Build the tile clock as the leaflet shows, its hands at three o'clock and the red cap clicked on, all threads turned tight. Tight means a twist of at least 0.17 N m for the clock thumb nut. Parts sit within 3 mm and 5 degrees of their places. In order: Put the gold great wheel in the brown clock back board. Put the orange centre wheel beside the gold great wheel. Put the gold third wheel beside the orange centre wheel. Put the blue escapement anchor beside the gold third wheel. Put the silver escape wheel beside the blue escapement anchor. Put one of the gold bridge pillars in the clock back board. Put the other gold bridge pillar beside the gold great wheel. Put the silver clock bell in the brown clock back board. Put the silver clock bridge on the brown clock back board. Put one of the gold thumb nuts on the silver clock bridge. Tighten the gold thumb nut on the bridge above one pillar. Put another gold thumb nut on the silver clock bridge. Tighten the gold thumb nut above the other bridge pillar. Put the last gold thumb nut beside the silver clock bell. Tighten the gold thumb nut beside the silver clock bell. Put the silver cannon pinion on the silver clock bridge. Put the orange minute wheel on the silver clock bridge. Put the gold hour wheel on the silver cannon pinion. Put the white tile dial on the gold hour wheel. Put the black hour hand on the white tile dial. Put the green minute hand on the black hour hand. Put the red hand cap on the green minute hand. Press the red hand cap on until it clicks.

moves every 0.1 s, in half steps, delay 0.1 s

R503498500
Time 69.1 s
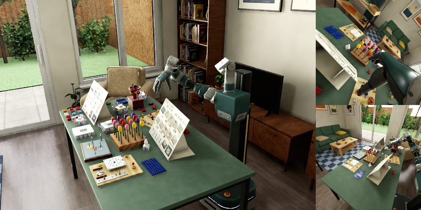C522 R503672740500600500418500443096t515488623i521606624m504606625r487607622l472604602e535671819

R503496500
R503488500e500492503
R503476500e500480503
R504466498e500470503
R504458498e500462503
R503448500e500456500
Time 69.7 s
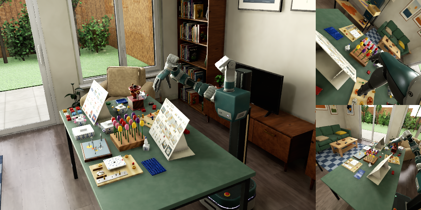C522 R503667740500600500418500443096t515488623i521606624m504606625r487607622l472604602e534667819

R504444501e500454500
R504448501e502456501
R503454500e502458501
R503460500e500464503
R503458500e499462502
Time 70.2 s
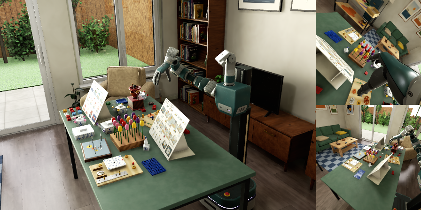C522 R503654740500600500418500443096t515488623i521606624m504606625r487607622l472604602e535655818

R503456500e500460503
R504456498e500460503
R506456499e500460503
R503456500e500460503
R503454500e502460504
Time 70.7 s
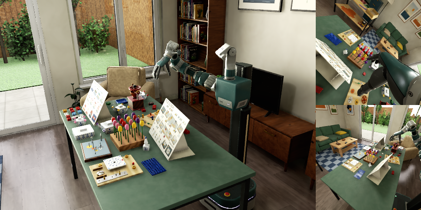C522 R503643740500600500418500443096t515488623i521606624m504606625r487607622l472604602e534644818

R503458500e502462504
R506458499e500462503
R503458500e500462503
R503458500e500462503
R503460500e500462503
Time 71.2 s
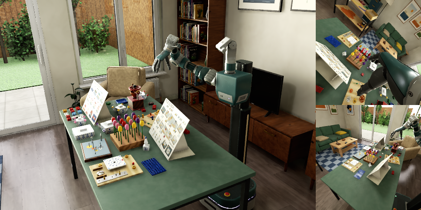C522 R503632740500600500418500443096t515488623i521606624m504606625r487607622l472604602e534633818

R506456499e500460503
R506456499e502460504
R503460500e502464504
R503472500e501472506
R503482500e501482506
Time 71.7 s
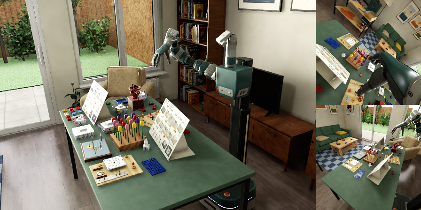C522 R503622740500600500418500443096t515488623i521606624m504606625r487607622l472604602e535622819

hold
hold
hold
hold
hold
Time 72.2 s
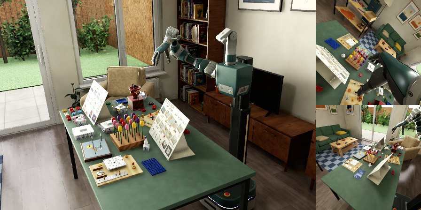C522 R503620740500600500418500443096t515488623i521606624m504606625r487607622l472604602e535619819

B499501499
B497504496
B495507492
B492511487
B489514484
B487517480
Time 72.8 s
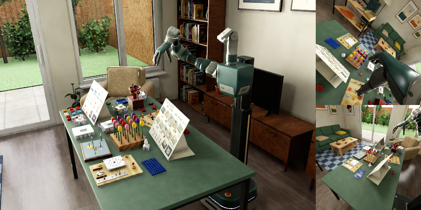C522 R506620741500600500417500445096t515488623i521606624m504606625r487607622l472604602e539619820

B485520477
B483524473
B481527470
B479530466
B476532463
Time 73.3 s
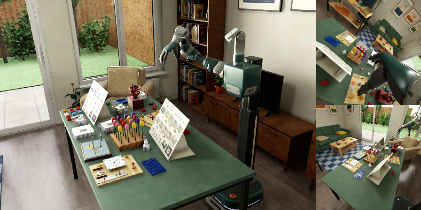C522 R519620748500600500412500452096t515488623i521606624m504606625r487607622l472604602e559619823

B474535459
B473538456
B471542453
B469544451
B468546448
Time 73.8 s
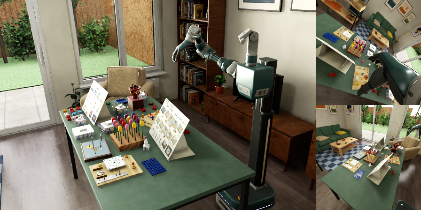C522 R543620757500600500406500466096t515488623i521606624m504606625r487607622l472604602e594619825

B467549445
B465551442
B463553440
B462555438
B461557436
